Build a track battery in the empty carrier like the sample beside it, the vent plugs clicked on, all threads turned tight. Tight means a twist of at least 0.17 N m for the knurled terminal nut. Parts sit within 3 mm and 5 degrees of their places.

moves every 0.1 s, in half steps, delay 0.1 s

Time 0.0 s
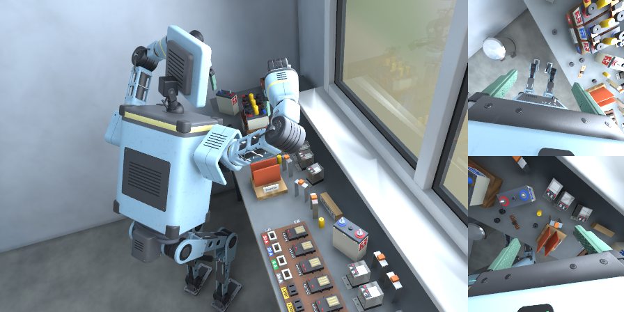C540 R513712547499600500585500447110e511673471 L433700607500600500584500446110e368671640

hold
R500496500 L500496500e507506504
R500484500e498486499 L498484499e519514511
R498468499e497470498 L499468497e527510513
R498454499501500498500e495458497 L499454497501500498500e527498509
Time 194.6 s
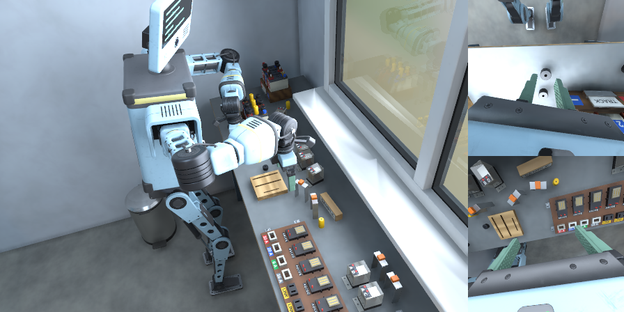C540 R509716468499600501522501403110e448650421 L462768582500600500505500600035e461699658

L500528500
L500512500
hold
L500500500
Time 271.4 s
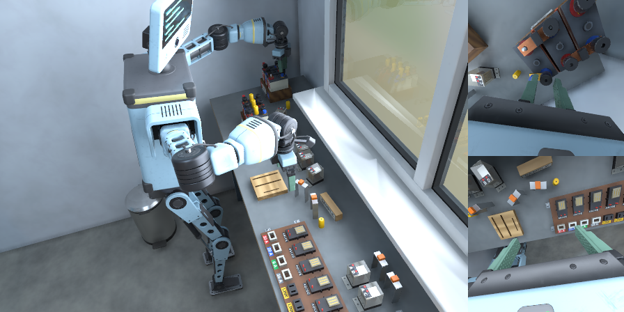C540 R508716468499600501522501403110e448651421 L528735686500600499540501591031e453672674

L500500500500386500500
L500498500500384500500
L500500500500386500500
L500500500500386500500
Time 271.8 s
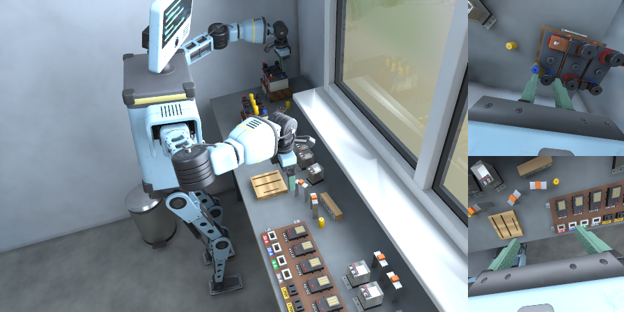C540 R508716468499600501522501403110e448650421 L528735686500600499457501590031e452671674

L500500500500386500500
L500500500502384501500
L500500500502382501500
L500500500500382500500
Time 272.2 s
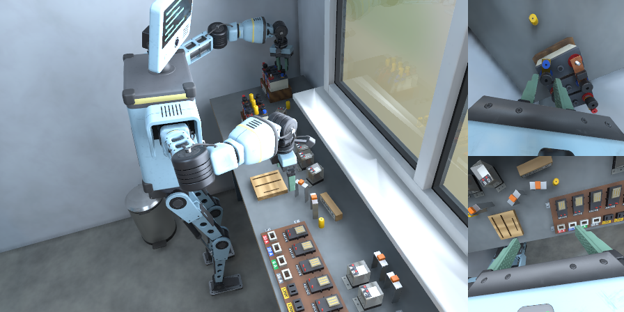C540 R508716468499600501522501403110e448650421 L528735686500600500404500527031e453670674

L500500500500380500500e502490497
L500502500500378500500
L500502500500380500500
L500504500500380500500
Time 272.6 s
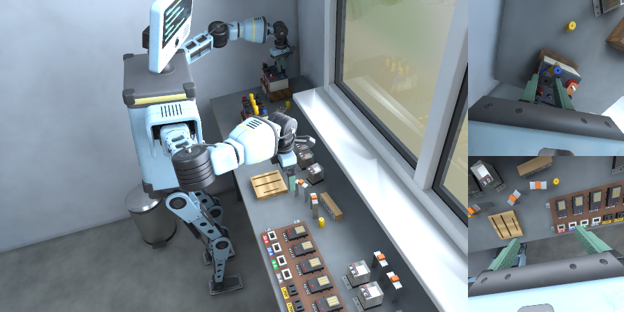C540 R508716468499600501522501403110e448651421 L528735686500600500419500442031e453668673

L500504500500380500500
L500502500500400500469
L500498500500444500500
hold
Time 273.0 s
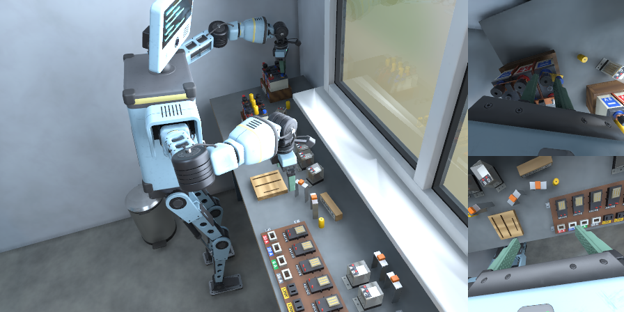C540 R508716468499600501522501403110e448651421 L528736686500600500478500402026e453668673

hold
hold
hold
L500500500500546500500
L500498500500592500500
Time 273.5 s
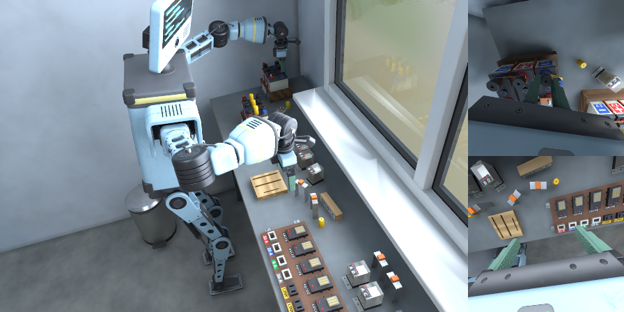C540 R509716468499600501522501403110e448651421 L528736686500600500482500402022e453668673

L500498500500610500500
L500498500500612500500
L500498500500612500500e498498499
L500498500500612500500
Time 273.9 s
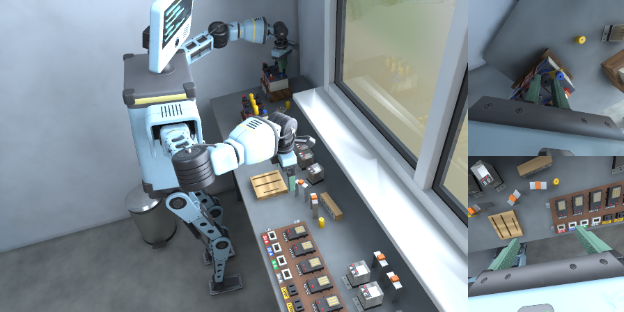C540 R509716468499600501522501403110e448651420 L528736686500600500416500446022e453669674

L500498500500612500500
L500498500500612500500
L502498501500612500500
L502498501500612500500
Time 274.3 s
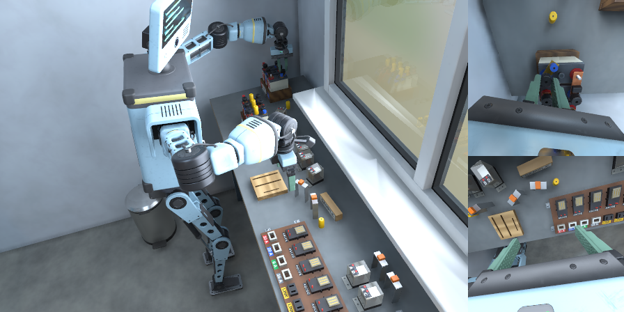C540 R509716468499600501522501403110e448650421 L528736686500600500403500526022e452670674

L502498501500612500500
L502498501500612500500
L502498501500612500500
L503498499500612500500
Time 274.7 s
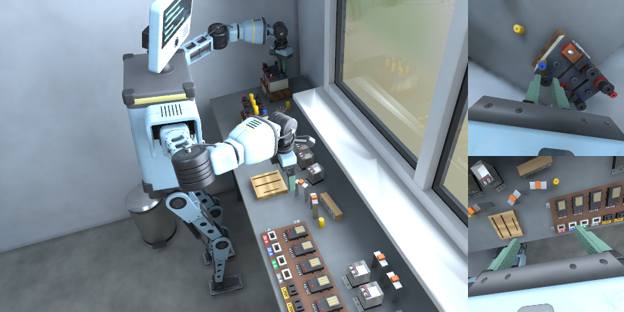C540 R508716468499600501522501403110e448650421 L528736686500600499455500589022e452672674

L503498499500612500500
L503498499498612499500
L503498499498612499500
L501498498498612499500e501496498
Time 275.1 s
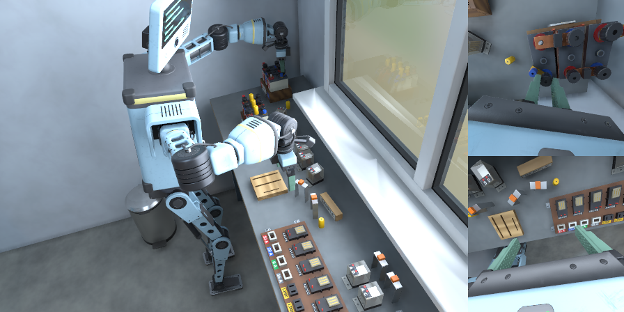C540 R508716468499600501522501403110e448650421 L528736686500600499535501594022e452673674

L501498498498612499500
L501498498500612500500
L501498498500612500500
L501498498500612500500
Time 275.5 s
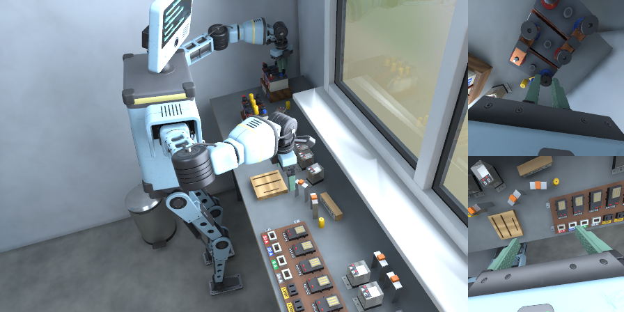C540 R509716468499600501522501403110e448650421 L528736686500600500593500536022e452673674

L501498498500612500500
L501498498499612502500
L501498498499612502500
L499498497500612500500
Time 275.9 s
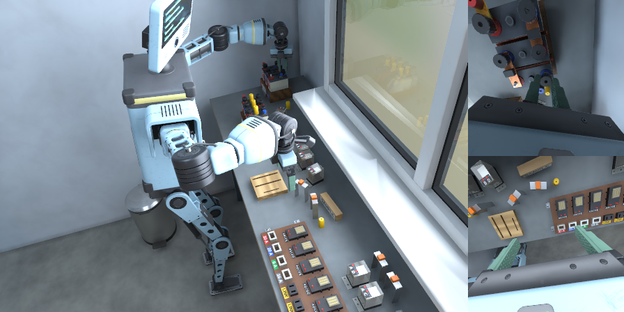C540 R509716468499600501522501403110e448650421 L528736686500600500594500465022e453674674

L499498497500610500500
L499498497500604500510
L499498497500568500509
hold
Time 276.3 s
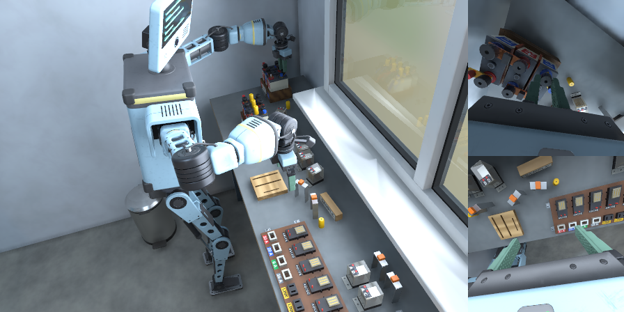C540 R509716468499600501522501403110e448650421 L528736686500600500533500406029e452674675

L499502502
L499502502499492502500
L500500500499450502500
L500496500500404500500e501490498
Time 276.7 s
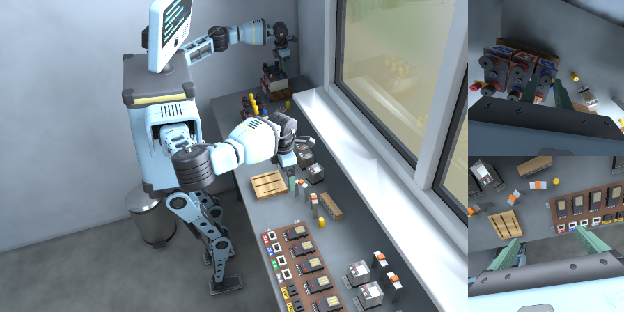C540 R509716468499600501522501403110e448650421 L528736686499600500535500406031e453674674

L500496500500384500500
L500496500500380500500
L500500500500380500500
L500500500500380500500
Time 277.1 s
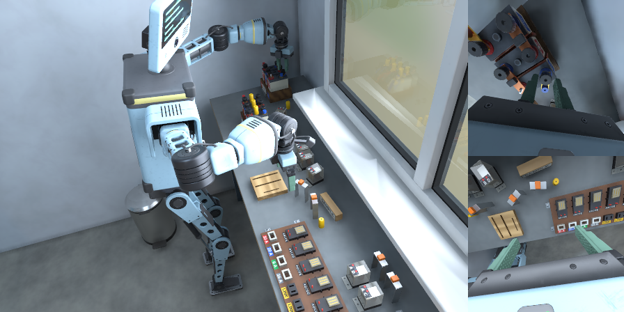C540 R508716468499600501522501403110e448650421 L528735686499600499594500465031e453673674

L500500500500384500500
L500500500502384501500
L500500500502384501500
L500500500500386500500
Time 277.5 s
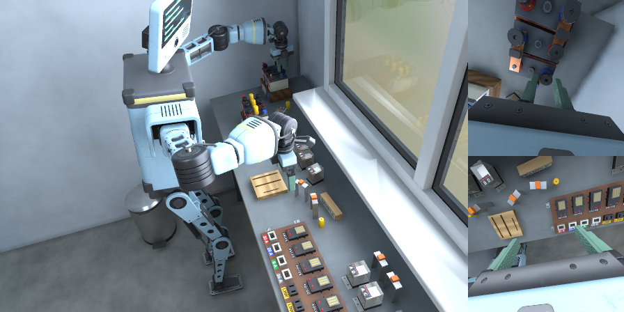C540 R508716468499600501522501403110e448650421 L528735686499600499587501549031e453673674

L500500500500386500500e499490502
L502500501500386500500
L502498501501386498500
L500498500501386498500
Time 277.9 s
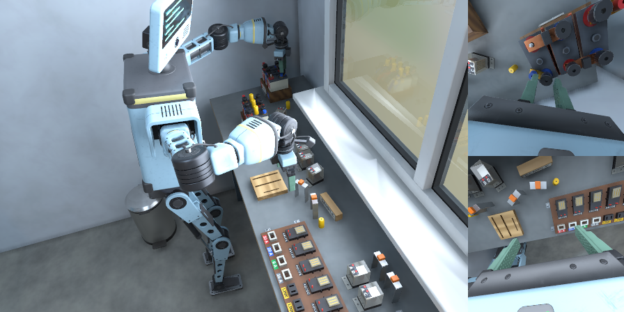C540 R508716468499600501522501403110e448651421 L528736686499600499531501595031e453672674

L500500500500386500500
L500500500500384500500
L500498500500386500500
L500500500500386500500
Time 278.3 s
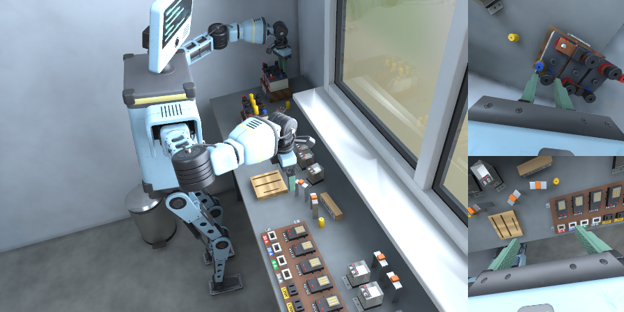C540 R508716468499600501522501403110e448651421 L528735686501600499449501586031e452671674

L499500502500384500500e503490495
L500500500500382500500
L500498500500380500500
L498504499499380502500
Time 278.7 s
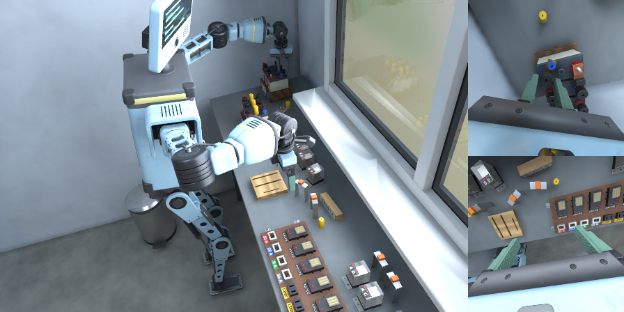C540 R509716468500600501522501403110e448650421 L528735686501600500401501517031e452669674

L500502500500380500500
L500502500500380500500
L500502500500380500500
L500500500500380500500
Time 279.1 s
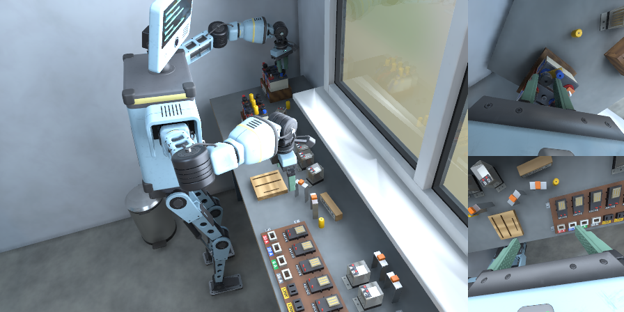C540 R509716468499600501522501403110e448650421 L528736686500600500433500426031e453669673

L500500500500402500469
L500500500500448500500
hold
hold
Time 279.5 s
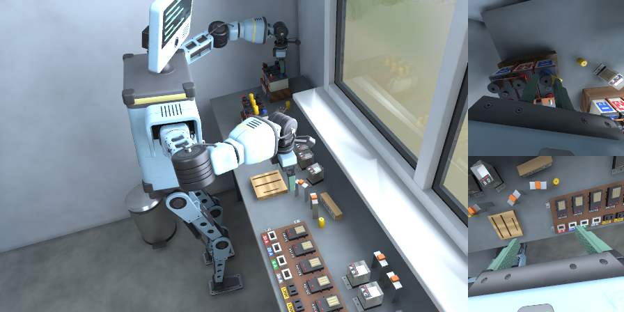C540 R509716468499600501522501403110e448650421 L528736686500600500483500401031e453668673

hold
hold
hold
hold
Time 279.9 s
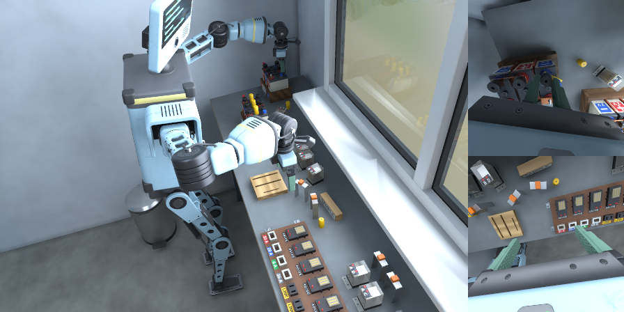C540 R508716468499600501522501403110e448650421 L528736686500600500483500401023e453668673

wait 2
L500502500500546500500
L500500500500592500500
L500500500500610500500e500498500
L500500500500610500500
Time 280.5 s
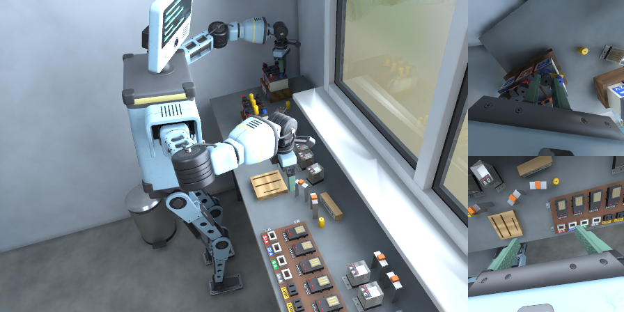C540 R508716468499600501522501403110e448650421 L528736686500600500443500418023e453669673

L500500500500610500500
L500500500500612500500
L500500500500612500500
L500500500500612500500
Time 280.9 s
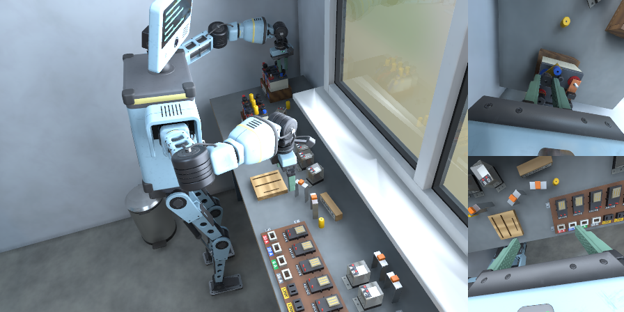C540 R508716468499600501522501403110e448650421 L528736686500600500400500497023e453670674

L500500500500612500500
L500500500500612500500
L502500501500610500500
L502500501500612500500
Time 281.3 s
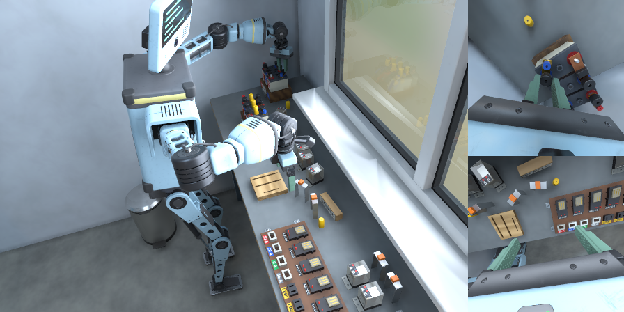C540 R508716468499600501522501403110e448650421 L528736686500600499430501572023e452671674

L503500499500612500500
L503500499500610500500
L503500499500612500500
L501500498501612498500
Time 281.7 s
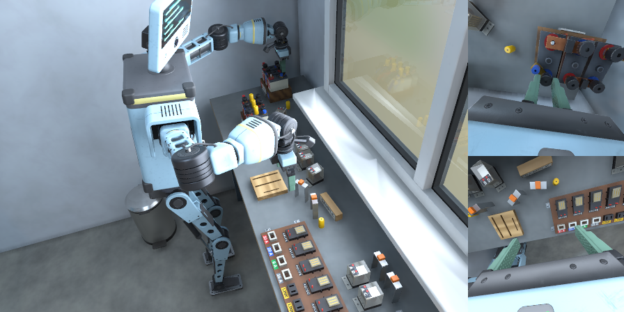C540 R508716468499600501522501403110e448650421 L528736686499600499506501600023e453672674

L501500498499612497500
L501500498498612499500e503498499
L501500498500612500500
L501500498500612500500
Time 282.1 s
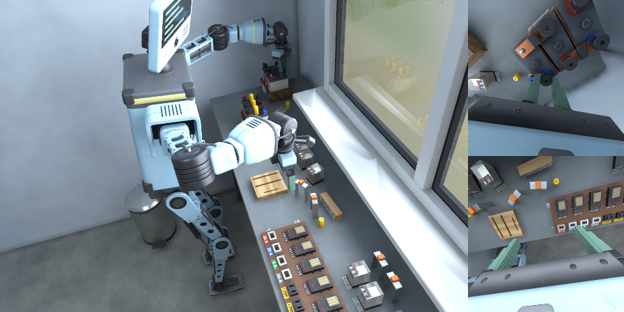C540 R508716468499600501522501403110e448650421 L528736686500600499571500570023e452672674

L501500498499612502500
L501500498500612500500
L501500498500612500500
L501500498499612502500
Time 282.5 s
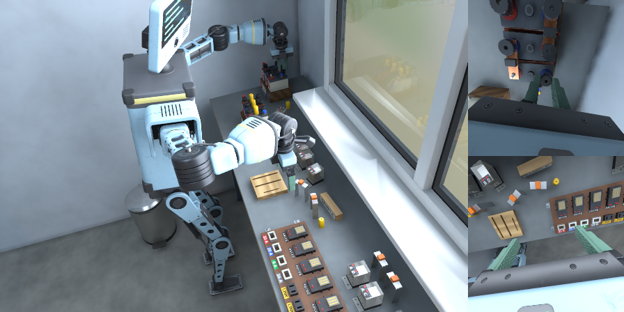C540 R508716468499600501522501403110e448650421 L528736686500600500599500484023e452673674

L501500498499612502500
L501500498500612500500
L501500498500612500500
L501500498499604502510
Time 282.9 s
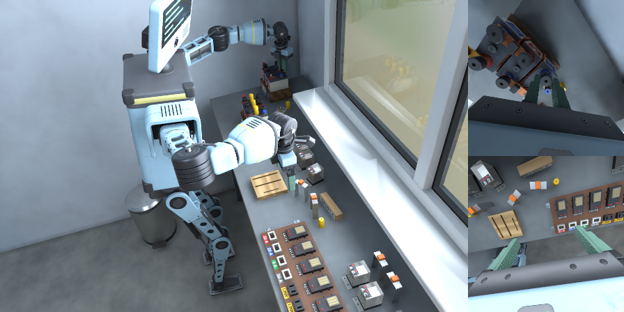C540 R508716468499600501522501403110e448650421 L528736686500600500555500416023e452674674

L501500498499564502508
L500502500500524500500
hold
L497500501500494500500
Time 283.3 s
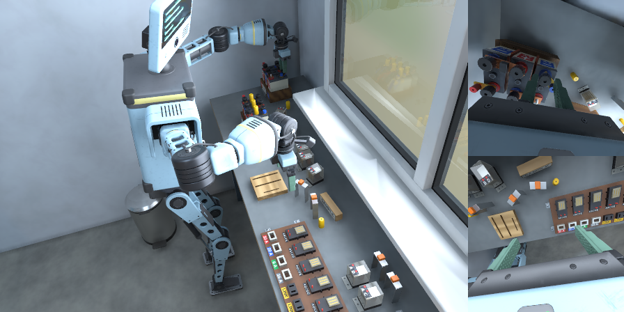C540 R509716468499600501522501403110e448650421 L528736686500600500528500404031e452675674

L499498502500464500500
L500496500500434500500e500490500
L500498500500420500500
L500502500500420500500
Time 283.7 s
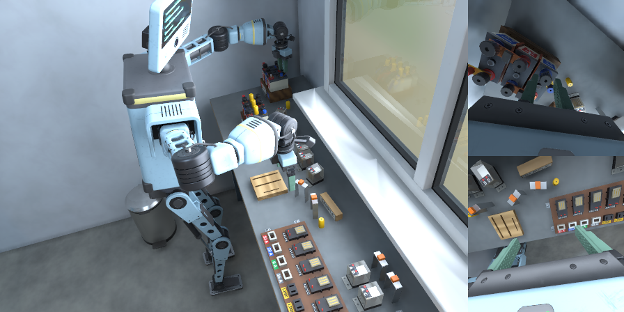C540 R509716468499600501522501403110e448650421 L528736686500600500564500423031e452674674

L500502500500420500500
L500502500500424500469
L500500500500452500500
hold
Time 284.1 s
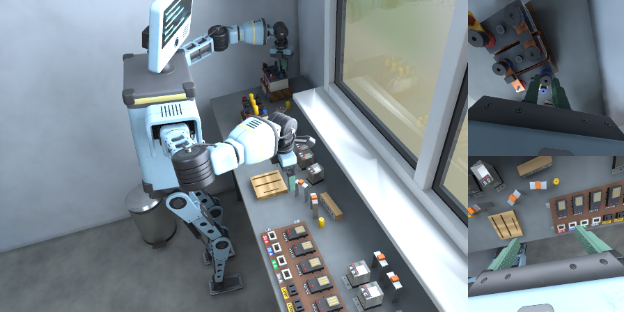C540 R508716468499600501522501403110e448650421 L528736686500600500593500463023e452674674

L500500500500498500500
hold
hold
L500500500500534500500
L500500500500568500500
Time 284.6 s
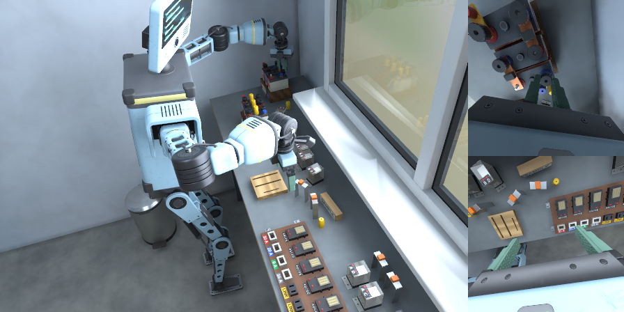C540 R508716468499600501522501403110e448650421 L528736686500600500589500455023e452674674

L500500500500580500500
L500500500500580500500
L500500500500580500500
L500500500500576500500
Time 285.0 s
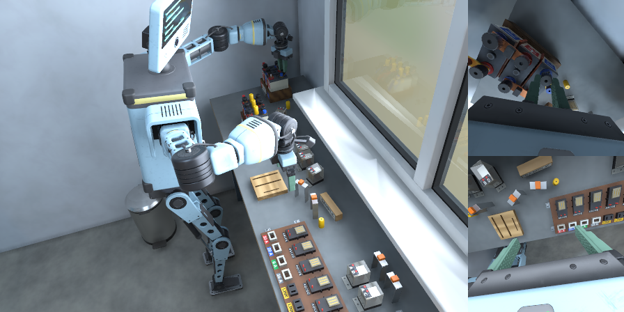C540 R508716468499600501522501403110e448650421 L528736686500600500548500412022e452674675

L500500500500548500500
L500500500500518500500
hold
hold
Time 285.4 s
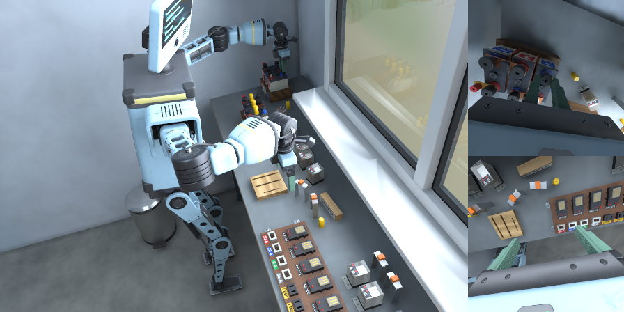C540 R508716468499600501522501403110e448650421 L528736686500600500528500404022e452675675

L500500500500500500510
L501500498500500500509
hold
L500500500
L499500502500492500500
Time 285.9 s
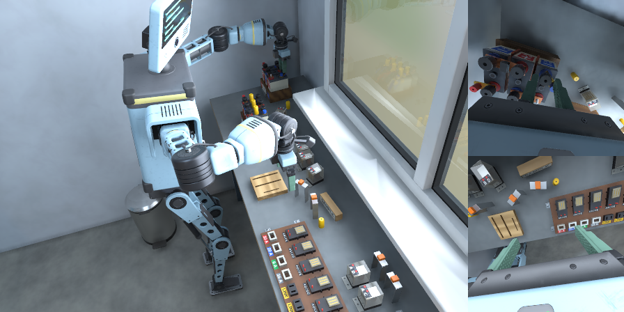C540 R509716468499600501522501403110e448650421 L528736686500600500528500404031e452675675

L500498500500456500500
L500496500500416500500
L500496500500398500500e502490497
L500500500500398500500
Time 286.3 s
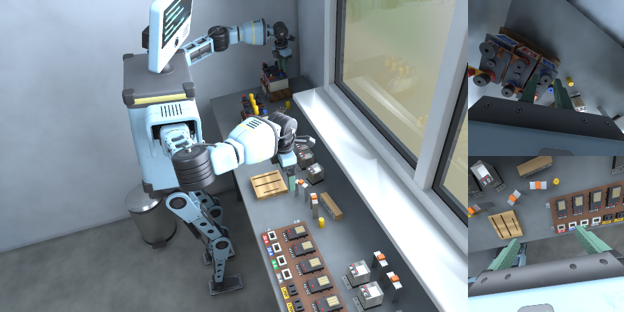C540 R508716468499600501522501403110e448650421 L528736686500600500565500424031e452674674

L502506501500406500500
L500516500500412500500
L500512500500406500500
L500504500500398500500
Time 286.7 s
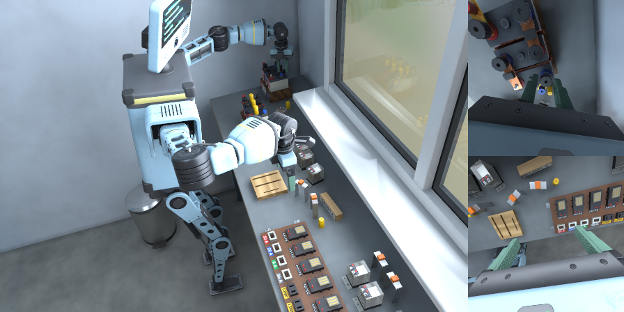C540 R509716468499600501522501403110e448650421 L528737686499600500599500484031e453674674

L500500500500394500500
L501500498500394500500
L500498500500394500500
L500498500500398500500
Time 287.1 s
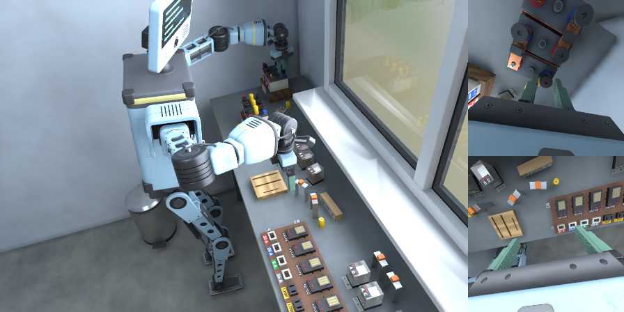C540 R508716468499600501522501403110e448650421 L528738686500600499581501559031e453674674

L500500500500424500500e499490502
L500500500500454500500
L500500500500478500500
hold
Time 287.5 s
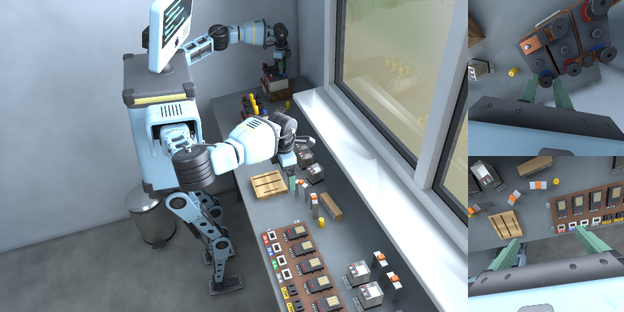C540 R508716468499600501522501403110e448651421 L528738686500600499543501590031e453673674

L500494500500506500500
L500490500500510500500
L500492500500508500500
L500498500500504500469
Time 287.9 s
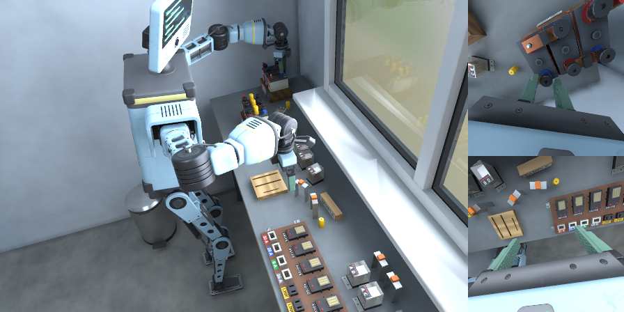C540 R508716468499600501522501403110e448651421 L528736686500600499545501589031e453672674

hold
hold
hold
hold
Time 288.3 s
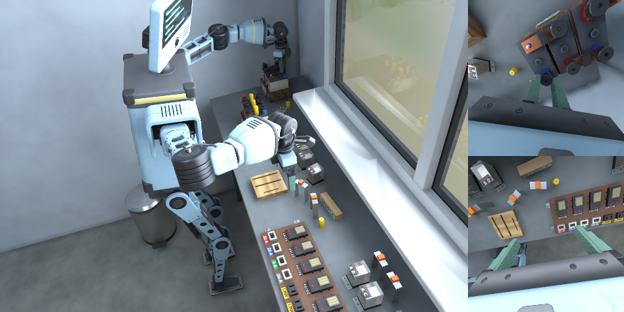C540 R508716468499600501522501403110e448651421 L528736686500600499547501588022e453672674

hold
L500500500500544500500
L500500500500588500500
L500500500500604500500
L500500500500608500500
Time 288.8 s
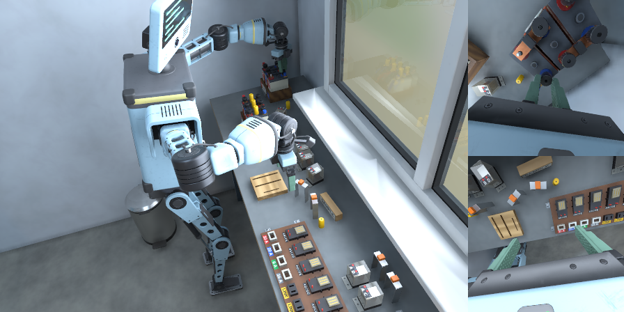C540 R508716468499600501522501403110e448651421 L528736686500600499584501554022e453673674

L500500500500608500500
L500500500500606500500
L500500500500606500500
L500500500500608500500
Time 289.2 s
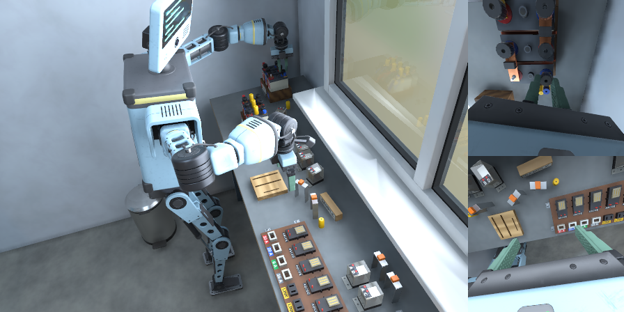C540 R508716468499600501522501403110e448651421 L528736686499600500598501478022e453674674

L500500500500610500500
L500500500500604500500
L500500500500566500500
L500500500500526500500
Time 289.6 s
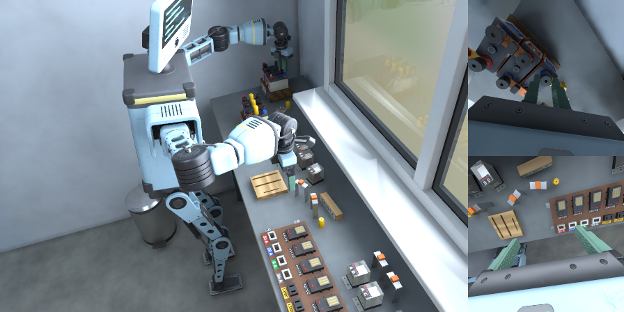C540 R508716468499600501522501403110e448651421 L528736686500600500563500422024e452674675

hold
hold
hold
L500500500500500500510
L500500500500500500508
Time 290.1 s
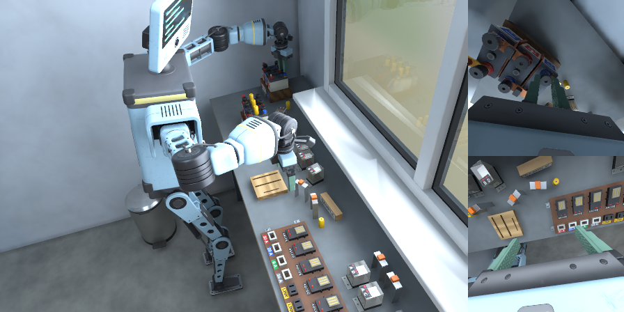C540 R508716468499600501522501403110e448651421 L528736686500600500561500421023e452674675

hold
hold
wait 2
L498488496
L495472488500498500503
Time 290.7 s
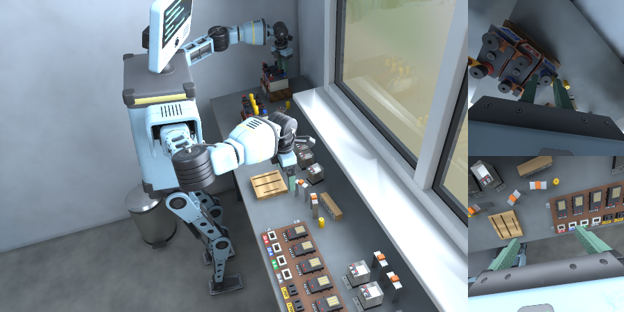C540 R508716468499600501522501403110e448651421 L528736686500600500561500421031e452674675

L486448469500488500500e482462515
L475436447500480500500
L463430424500472500500
L454440407499468502500
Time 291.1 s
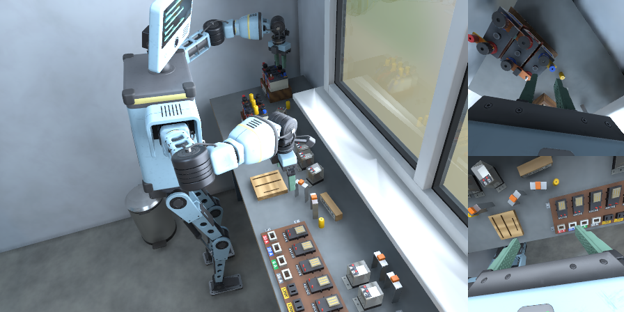C540 R508716468499600501522501403110e448650421 L523723675500600500571500430034e446665680

L450444398499466502500
L449450395500466500500
L448456392500466500500
L447462391499468502500e493466496
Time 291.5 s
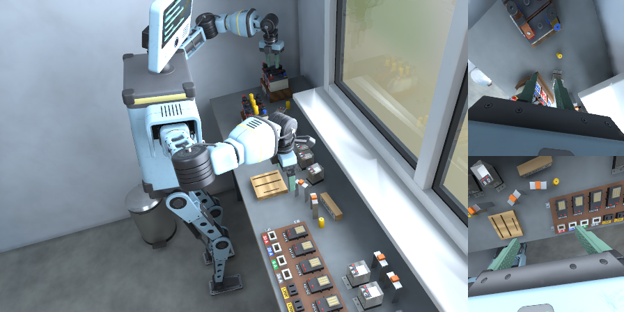C540 R508716468499600501522501403110e448650421 L512712653500600501586501450034e440658682

L446468389499468502500e499466490
L445476386497466501500e506470485
L446484384497466501500
L447492387500466500500
